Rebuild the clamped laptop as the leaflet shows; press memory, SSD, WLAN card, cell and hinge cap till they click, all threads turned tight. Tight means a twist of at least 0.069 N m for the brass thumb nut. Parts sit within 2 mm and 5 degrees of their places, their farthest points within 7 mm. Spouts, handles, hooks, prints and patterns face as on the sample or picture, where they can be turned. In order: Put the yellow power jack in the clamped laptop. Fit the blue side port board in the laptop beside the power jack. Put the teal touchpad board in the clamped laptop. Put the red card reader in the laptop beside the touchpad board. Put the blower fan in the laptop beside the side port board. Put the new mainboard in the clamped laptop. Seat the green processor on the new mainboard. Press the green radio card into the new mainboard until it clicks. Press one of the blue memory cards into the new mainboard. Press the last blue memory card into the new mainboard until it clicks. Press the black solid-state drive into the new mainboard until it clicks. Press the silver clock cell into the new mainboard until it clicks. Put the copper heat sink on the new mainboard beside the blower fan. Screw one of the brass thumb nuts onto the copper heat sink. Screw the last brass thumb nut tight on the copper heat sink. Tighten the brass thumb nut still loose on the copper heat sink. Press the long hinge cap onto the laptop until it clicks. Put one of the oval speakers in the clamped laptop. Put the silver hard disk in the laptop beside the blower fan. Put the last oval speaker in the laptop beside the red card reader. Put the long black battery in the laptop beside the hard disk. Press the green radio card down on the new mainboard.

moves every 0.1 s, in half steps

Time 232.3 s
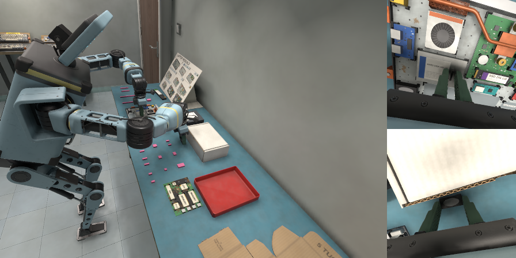C536 R502677465515599506534500406044e460612393 L431675523500600501541501409014e384605582

R497488500 L500488500
R489474503 L500472503500502500500
R473462504 L501460510500506500500e493474504
R446456508500498500500 L507454530500514500500e483468511
R419458515500496500500 L511454554500524500537e472476522
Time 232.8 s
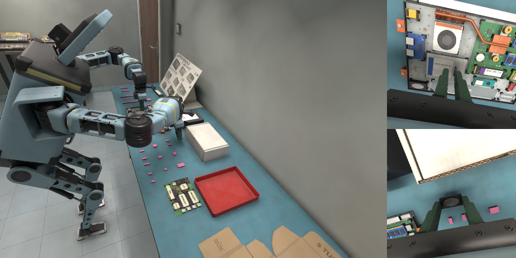C536 R493668467515599506535501406044e460608391 L432665527500600501534501406015e382600583

R394468520500496500500e499480490 L518464584500538500500e460490531
R374486520499496501500e500490494 L520478606500550503500e455500534
R370486525500496500500e501488507 L526482620500556500500e453496532
R364502522499496501500e504498521 L526494626500560500500
R365506523500496500500e505500537 L527498630500562500500
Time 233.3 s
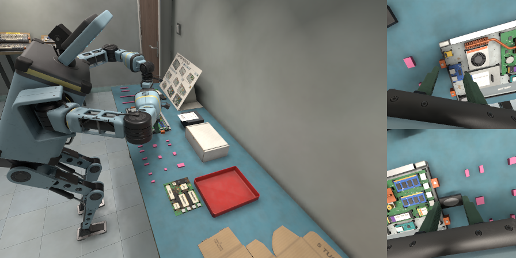C536 R460665472516598506538500408044e460605391 L438660557500600500486500401051e371599592

R367510525501496501500e507504550 L527504630500562500500
R380516520500496503500e507508555 L527510630501562499500
R398520516499496501500e505512557 L527514630501562499500
R428518512e503510548 L529518629501562499500
R455514508 L527522625503560500500
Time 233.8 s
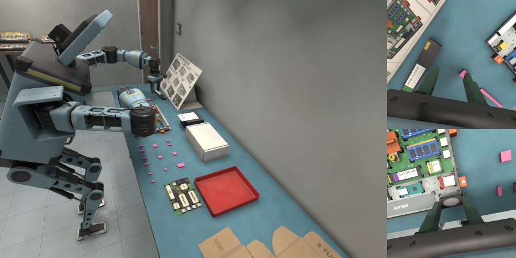C536 R433669477516599507541500409044e461607404 L445664592500600500435500424051e368603594

R480508503 L525524610503554500500
L522518593501546499500
L515516567501534499500
L512510541501522499500
L507506518
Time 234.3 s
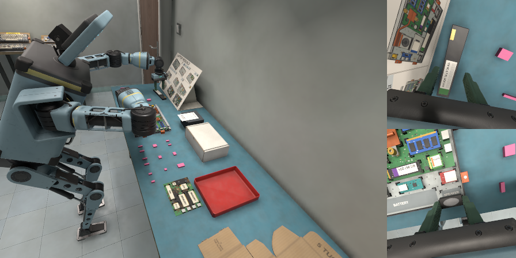C536 R432670477515599507541500409044e461608406 L449668611501600500415500448051e374608590

hold
L500500500501500501500
hold
hold
R504504501 L501514501
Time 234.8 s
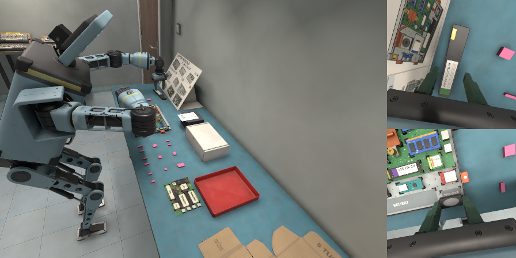C536 R432670477515599507541500409044e461608406 L450668611500600501415500448051e375608589

R508510503501498501500 L501530501
R511520503 L500542503
R511524503 L501544501
R508522503 L500534500
R507516501 L500520500
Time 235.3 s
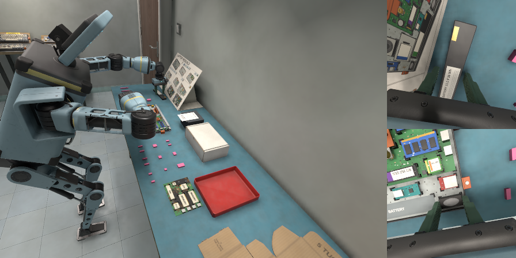C536 R434675478514599507542501409044e461611405 L450678612500600501415500448051e376613588

R504510501
R504508501
hold
L500502500500500500460
L500502500500500500460
L501500501500500500460
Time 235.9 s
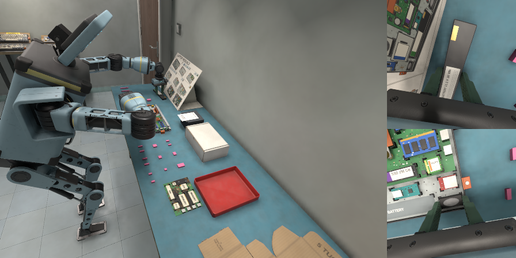C536 R434675478514599507541501409044e461611405 L449678611500600501415501448036e376613588

L503500500500500500490
L503500500500500500490
L500500500500500500490
hold
L501500501
hold
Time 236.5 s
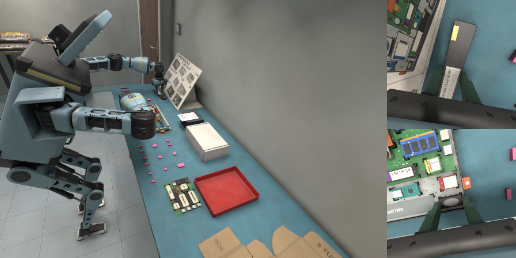C536 R434675478514599507541501409044e461611405 L449678612500600501415501448035e376613588

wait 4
L503500500
hold
hold
L501500501
hold
hold
R503502500
R500496500
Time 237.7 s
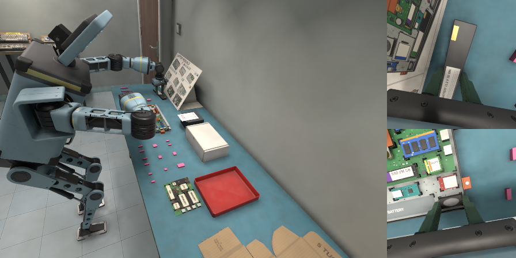C536 R434675478514599507541501409044e461611405 L450678612500600501415501448035e376613588

R499490501
R497484500
hold
R499496499
hold
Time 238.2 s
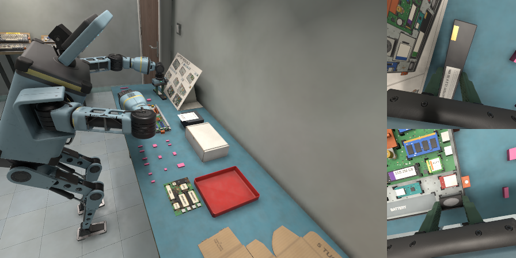C536 R434673477515599508542501409044e461610405 L450678612500600501415501448035e376613588

hold
R501504501
R503508500
R504512501
R504514501
R504514501
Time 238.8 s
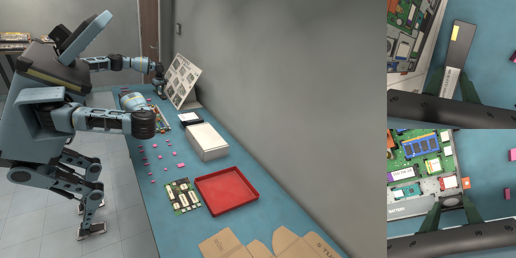C536 R435674478515599508542501409044e461611405 L450678612500600501415501448035e376613588

R504516501
hold
hold
R503512500
R503506500
R500502500501500501500
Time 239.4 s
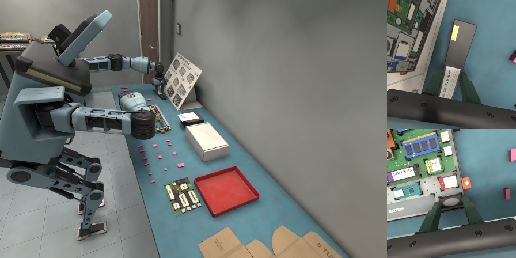C536 R435674478515599508542501409044e461611405 L450678612500600501415501448035e376613588

R500498500
R500500500501500499500
R499506499
R497510500
R500512500
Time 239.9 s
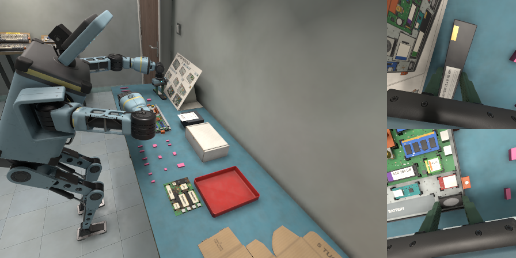C536 R434675477516598508542501409044e461612405 L450678612500600501415501448035e376613588

Re500496500
hold
hold
hold
R501502501
R501500501500500500510
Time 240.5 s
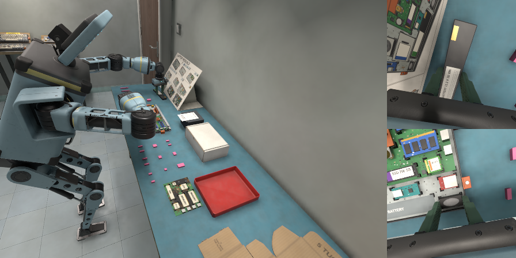C536 R434675478515598508542501409044e461611405 L450678612500600501415501448035e376613588

R500500500500500500507
hold
hold
hold
R500496500 L500496500
R501488499 L500488497
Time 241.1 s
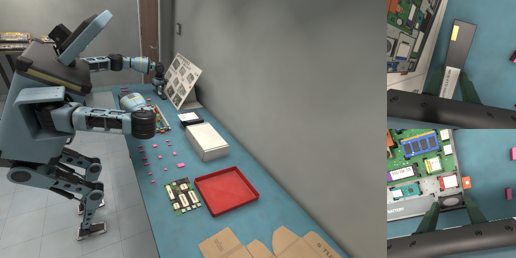C536 R434675478515598508542501409051e461611405 L450678612500600501415501448035e376613588

R503476497 L497474491
R503464494 L493464479500502500500e486472514
R510456479 L489454455
R517454458 L482454431499502501500
R529464432 L474462405499504501500
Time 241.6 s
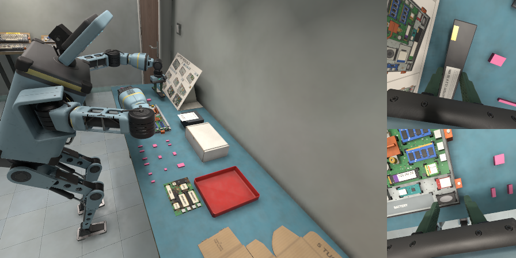C536 R437665473516598508542501409051e461606398 L447669603500600501414501449035e371607592

R536480414e480484388 L468476388
R539494411 L465488377499504499500
R534502421500500500500 L465494374499504499500e487488507
R526506444 L465498374499504501500e501488499
R516504465 L467498372499506501500e514490492
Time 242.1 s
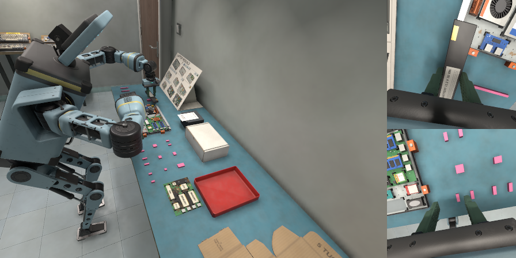C536 R446663452515598509542502409051e454605372 L438665571501600501412501452035e365603595

R509504483 L466500371
R503502494 L464502372499504501500
L465500374499504501500
L467500372500504500500e547492468
L467504372500506500500e555494459
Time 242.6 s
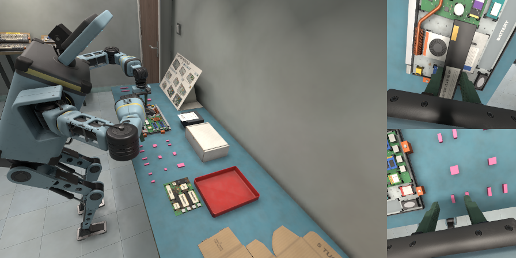C536 R447664450515598508542501409051e452604370 L429665537500600501410501456035e374602590

L467510378e560498452
L468518391499504501500
L477514411
L482514436
L489512460500502500500
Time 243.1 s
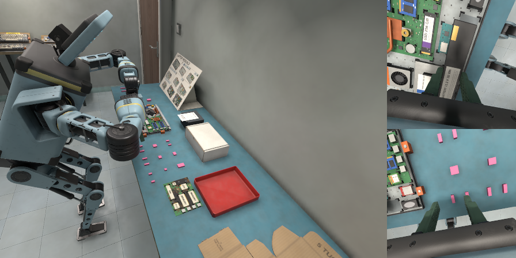C536 R447664450515598508542501409051e452605370 L422669510500600501409501458035e387603579

L493506482
L497502494
hold
hold
L501504499
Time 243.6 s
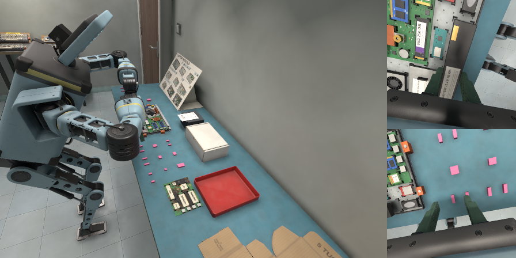C536 R447664450515598508542501409051e452605370 L421670508500600501409501459035e388604577

L503510497
L503516497
L501518496
L501518496
L503514497
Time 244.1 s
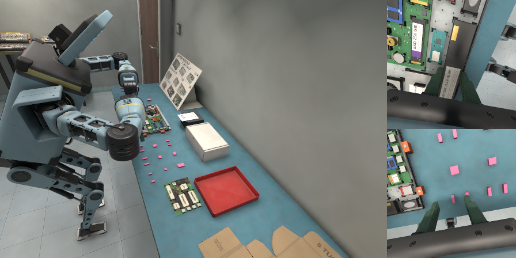C536 R447664450515598508542501409051e452605370 L421675507500600502409501459035e389607576

L503510497
hold
hold
L499504501
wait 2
L499502501
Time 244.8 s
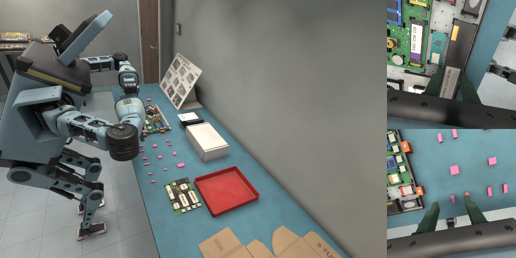C536 R447664450515598508542501409051e452605370 L422676507501600501409501459035e390608576

L499502501500500500510
L499500501500500500509
L500500500
hold
hold
L500496500
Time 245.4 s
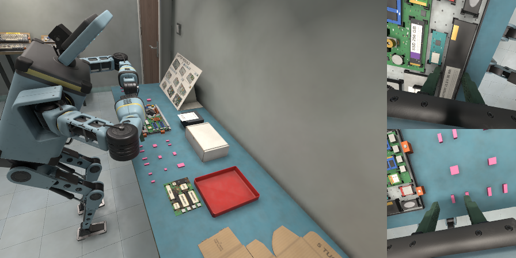C536 R447664450515598508542501409051e452605370 L422676507500600501409501459044e390608576

L500488500
L500472500
L500454500e499468499
L500432500e496458501
L500414500e494452500
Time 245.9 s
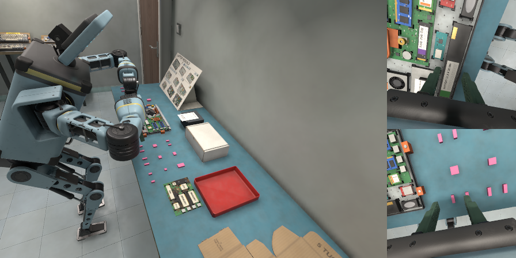C536 R447664450515598508542501409051e452605370 L422666507501600501409501459044e389601576

L500408500e493452501
L501414499e493450496
L500436500
L500458500
L501480501
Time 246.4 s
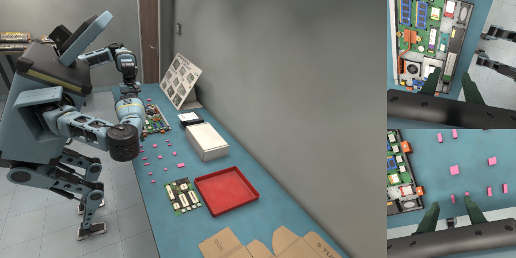C536 R447664450515598508542501409051e452605370 L421647507501600501409501459044e387591576

L500496500
hold
hold
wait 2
R509498492 L507504496500510500490
R519496482 L514508492503522497500
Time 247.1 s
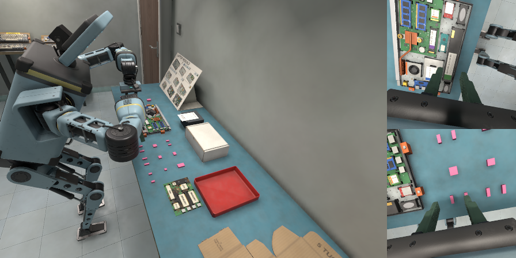C536 R448663449515598508542501409051e452605369 L422647506501600501407501464034e387591576

R533496468 L526516483504538493500
R547494456 L534522478506552492500
R561496442 L543528472510568490500e530512465
R571500433 L548534466514578489500e534510455
R567504437 L551540464516582490500e534510455
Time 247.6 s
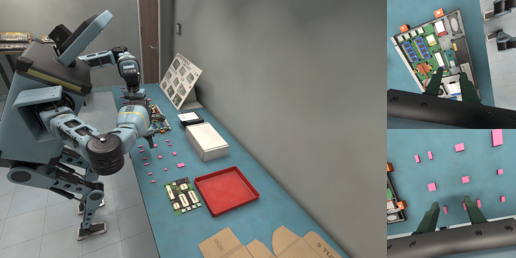C536 R463663435515599508541501409051e444606355 L433654499511599506403509521034e394594568

R556506448 L553542465518584490500
R538504465 L554544466518582490500
R524504476 L551546466520580492500
R511502489 L545542469521574493500
L538538473520562494500e519508459
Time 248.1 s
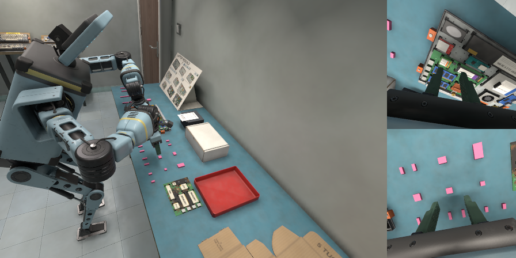C536 R470664428515599508542501409051e439607350 L446665490524596512442505581034e402599555

R500500500 L527528482516544496500e513500468
L518516490510528496500
L509506494504512499500
hold
L500500500500500500500
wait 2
